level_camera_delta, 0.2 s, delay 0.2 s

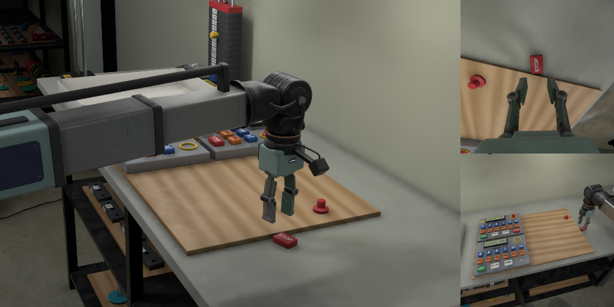R 106 555 1139, 0 100 0, -74 0 -67, 38. Base. Camera 618, 1 36 93, 100 -3 0

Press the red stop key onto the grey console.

R516516481500498500500 B500500500
